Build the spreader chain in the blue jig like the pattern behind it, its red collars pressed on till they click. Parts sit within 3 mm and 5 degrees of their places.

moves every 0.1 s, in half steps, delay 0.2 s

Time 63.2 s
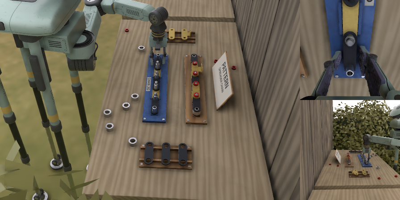C543 R508770610500600500400500506042e431720657

R500466500e510510502
Re516534505
R498500502500500500505e516540505
R464488505e482530507
R420474511
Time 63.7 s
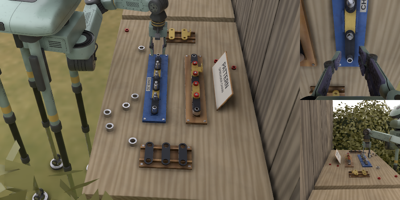C543 R507757610500600500400500506042e433719656

R390482516
R383506518
R402540515
R434566508e432568494
R462566505e462568497
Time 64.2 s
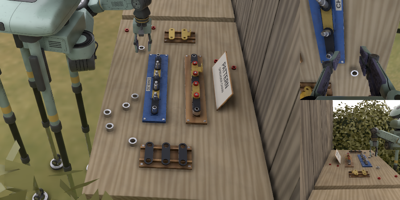C543 R486754614501600500400501506047e413726657

R484550503e496560496
R496528500e506540500
hold
hold
hold
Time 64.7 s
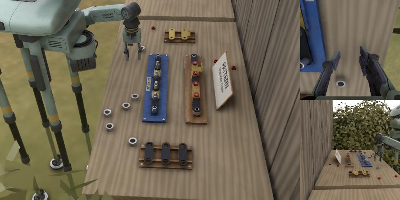C543 R477768615501600500400501506047e404743656

hold
Re512516500
Re516534501
hold
hold
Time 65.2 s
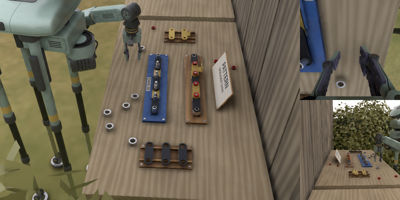C543 R477768615500600500400500506047e405744656

hold
B500502500
B501508500
B502517500
B503525500
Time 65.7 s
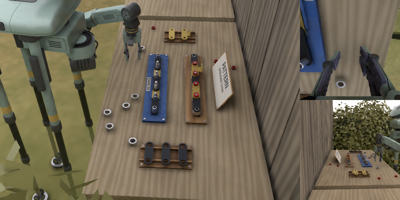C543 R477768615500600500400500506047e407747657

B503531500
B503534500
B503535500
B504535500
B504532500
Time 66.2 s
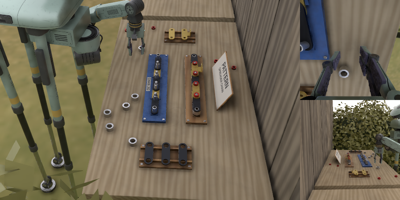C543 R481768628500600500400500506047e411747670

B503526500
B502519500
B501511501
hold
hold
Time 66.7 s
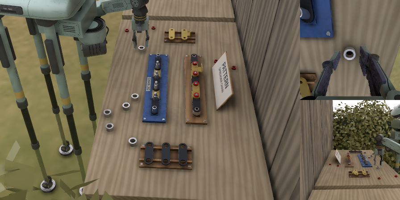C543 R486768643500600500400500506047e416747685

hold
hold
hold
R500516500e488496498
R500532502e480506497
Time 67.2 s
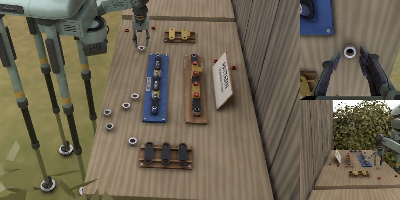C543 R486768645500600500400500506047e416747686

R500534502e486520496
R500528500e504534494
R500516500e508528496
hold
hold
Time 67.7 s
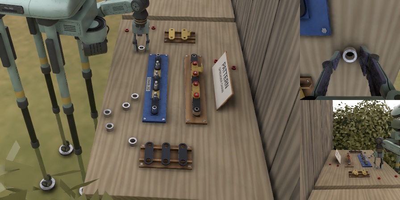C543 R486775645500600500400500506047e414751685

R500498500500500500473
hold
hold
hold
hold
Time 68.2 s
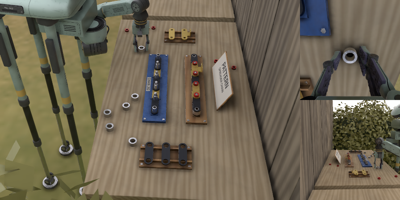C543 R486776645500600500400500506041e414752685

hold
hold
hold
R500498500
R500488500e496474502
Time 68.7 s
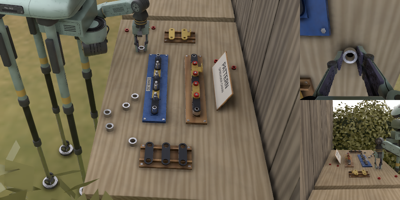C543 R486776645500600500400500506031e414752685

R502472500e494456506
R506450494e502422506
R513436484e506392504
R531434463e522360497
R550446444e546356489
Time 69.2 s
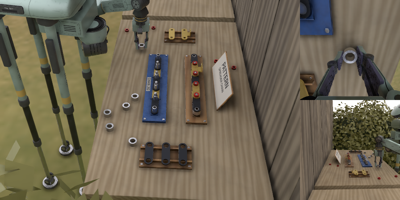C543 R487769644500600500400500506031e414742686

R564470430e578394490
R568490422e600438493
R560506432e594468493
R548514444
R531520465
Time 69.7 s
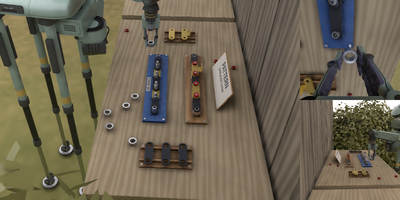C543 R501758629500600501400500506031e431711684

R515524483
R504516496
hold
hold
hold
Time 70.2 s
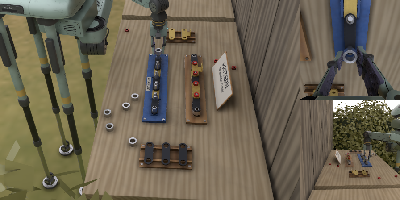C543 R508762620500600500400500506031e443709683

R500502500
R500506500
R502508498
R502510498
R500510500
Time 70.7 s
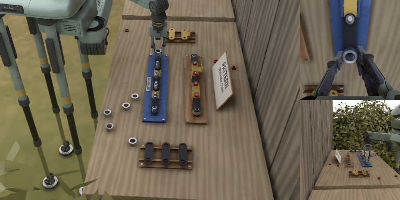C543 R508763620500600500400500506031e443709683

R498510502
R498510500
R500510500
R500510500
R500510500
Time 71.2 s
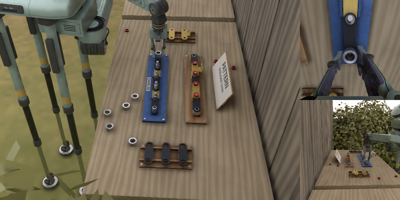C543 R508766620500600500400500506031e444711683

R500508500
R500508500
R500510500
R500510500
R500508500
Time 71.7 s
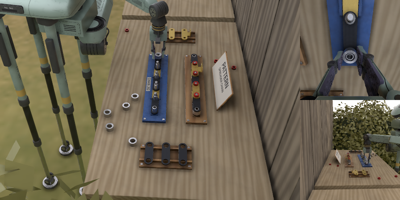C543 R508769620500600500400500506031e444712684

hold
hold
R500500500
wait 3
R500500500500500500512
hold
hold
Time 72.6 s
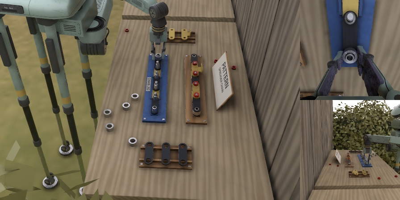C543 R508770620500600500400500506031e444712684

hold
R500494500
R500482500
R500464496
R498440486
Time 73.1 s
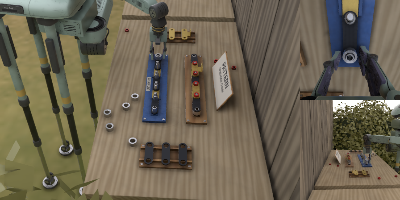C543 R508770620500600500400500506043e444712684

R493436464500502500504
R486462426
R479486395e581478473
R476496385e597484467
R474500383e611496458
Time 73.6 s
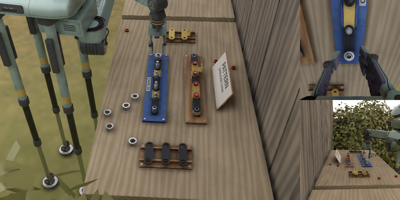C543 R506757611501600500400501506047e448704680

R472502383e618500446
R468502383e622504434
R460500387e622512422
R450500390e615510410
R445502396e597498403
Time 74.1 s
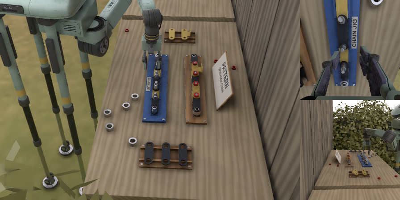C543 R499757580501600501400500506047e479702667

R435502400e591502391
R427500406e578502383
R421500412e568504374
R413500421e562512366
R407502423e549510356
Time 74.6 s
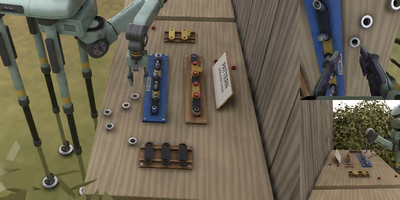C543 R483757551501600500400501506047e506702638

R408506425e529502355
R414518431e521516357
R428538442e512524380
R451550462e503518420
R475546481
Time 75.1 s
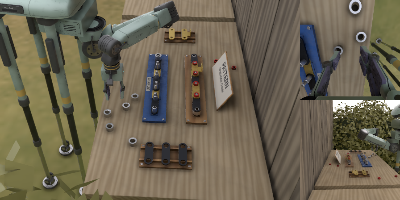C543 R458758530501600500400501506047e517703599

R494534494
R500516498
hold
hold
R500508500
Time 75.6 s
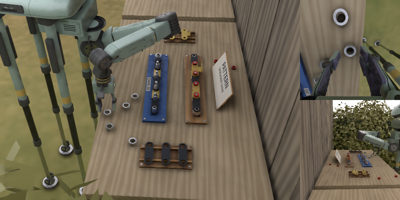C543 R452768525501600500400501506047e517706587

R500518500
R500526498500498502500
R500530498
R500526500500500500500
R500516500500502500473
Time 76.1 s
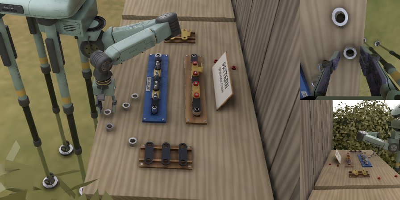C543 R451771525500600500400500506047e518708586

R500508500
R500504500500500500500
hold
hold
hold
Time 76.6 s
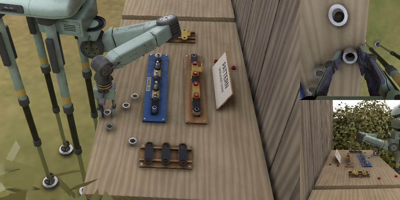C543 R451776525500600500400500506035e518710586

hold
hold
R500496500
R500482500
R502464502
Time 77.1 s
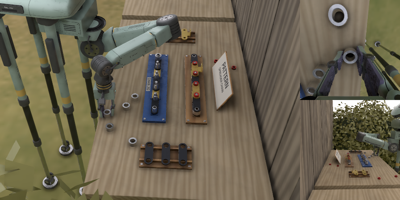C543 R451776525500600500400500506031e518710586

R512440510
R525422521
R547424543e502498578
R570438562e505520604
R586464575
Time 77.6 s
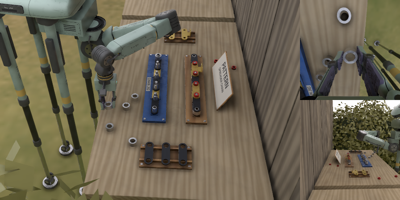C543 R454763527500600500400500506031e517706592

R591486579e486528637
R589498585e463508647
R587500591e445504652
R581502595e429502644
R575502602e412496637
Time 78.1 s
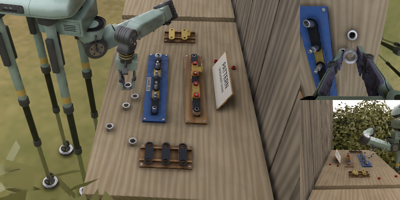C543 R476754547499600500400499506031e515712627

R565500606e398490627
R557500606e393494609
R554500612e385496598
R550502612e383492582
R543504605e396496561
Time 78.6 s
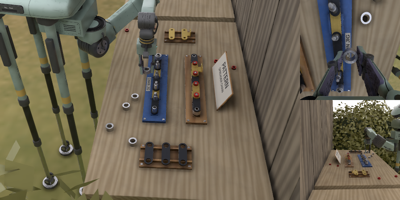C543 R496754575499600499400499506031e490712663

R535510587e423512544
R526520557e449506526
R515526530e464486511
R504516512e480484503
hold
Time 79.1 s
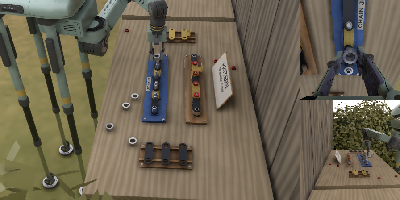C543 R506757600499600499400499506031e466713678

hold
hold
R500502498
R502506498
R502510498
R500512500
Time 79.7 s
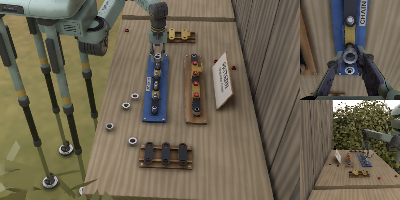C543 R507759601500600500400500506031e463711679

R500510500
R502508500
R500510500
R500512500
R500510500
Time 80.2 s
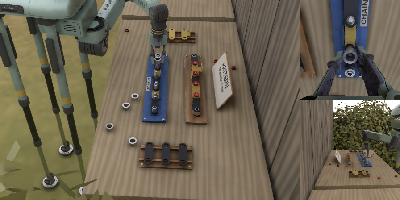C543 R507762601500600500400500506031e464713679

R500510500
R500510500500500498500
R500510500
R500510500
R500510500
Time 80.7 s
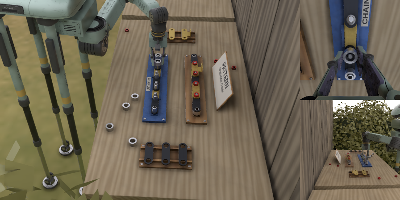C543 R507765601500600500400500506031e464714679

R500510500
R500510500
R500510500
R500510500
R500510500
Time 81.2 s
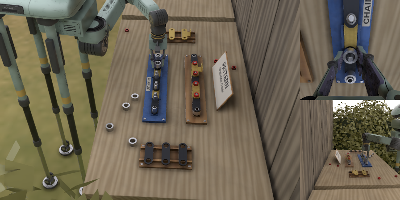C543 R507768601500600500400500506031e464715680

R500510500
R500508500
hold
hold
R500500500
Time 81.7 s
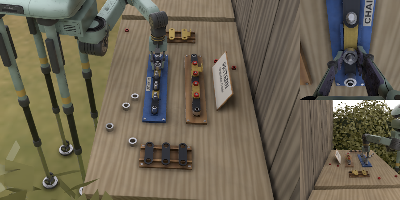C543 R507770601500600500400500506031e464716680

hold
hold
hold
R500500500500500500512
hold
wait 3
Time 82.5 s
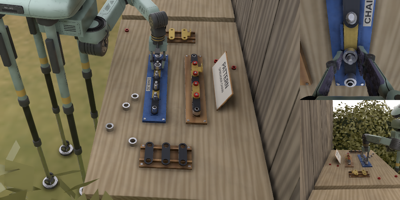C543 R507770601500600500400500506038e464716680

hold
R500494500
R500482500
R498462498
R496434496
R487426478500500500504
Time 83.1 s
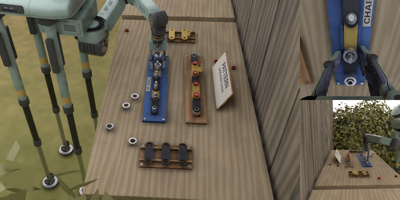C543 R507769601500600500400500506043e464716680

R466452439
R451480406
R443494392e582464441
R440498390e596478431
R441502392498500502500e607492417
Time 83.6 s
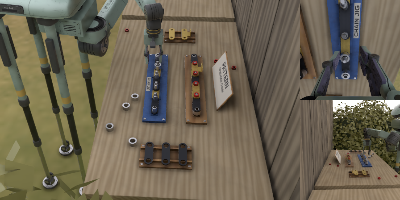C543 R501755589501600500400501506047e470704673

R443502394e611502402
R443502394e612510384
R443504394e602512369
R443510392e584506359
R445524400e570518360
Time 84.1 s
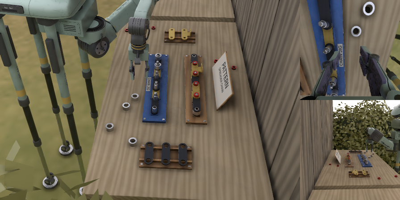C543 R485755559500600501400500506047e499701648

R458546423e550526388
R470558447e530520423
R485554472
R496536492
hold
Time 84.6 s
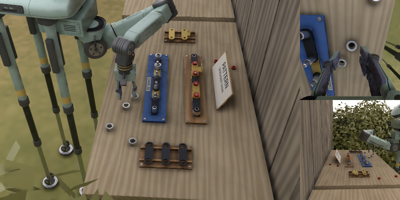C543 R472763536500600501400500506047e515705615

R500504500
hold
hold
R500510500
R500520500
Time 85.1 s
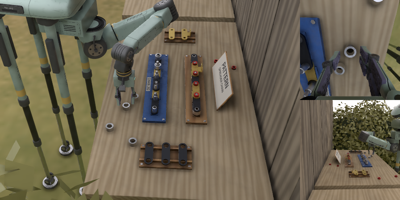C543 R471768535500600500400500506047e516706614

R500526500
R500528500
R500526500
R498518500500500500473
R500508500
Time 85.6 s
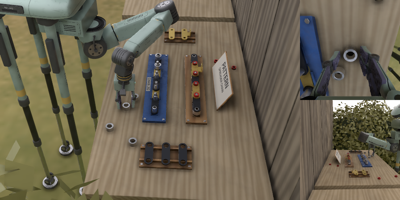C543 R471774535500600500400500506047e517708613

R500502500
hold
hold
hold
hold
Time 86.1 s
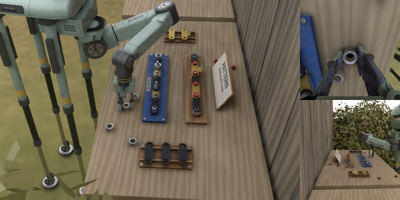C543 R471776535500600500400500506031e517709613

hold
R500496500
R500482502
R502464504
R510438514
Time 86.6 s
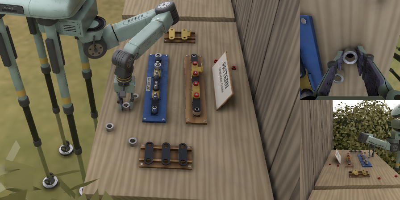C543 R471775535500600500400500506031e517709613

R523420531
R544424557
R561442580e473528607
R569468594e466544615
R573486600e440524624
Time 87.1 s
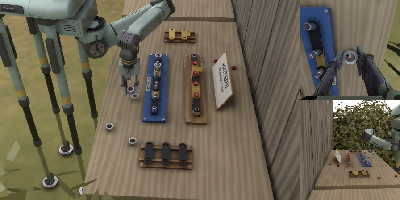C543 R477759542500600499400500506031e513706625

R575496604e420510625
R573500602e411500607
R569506594e409490591
R559512580e428502566
R542520555e459516539
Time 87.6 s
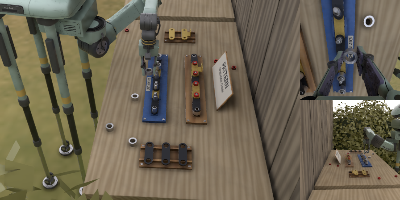C543 R498754572499600499400499506031e495712658

R521526527
R508518510
hold
hold
R500500500
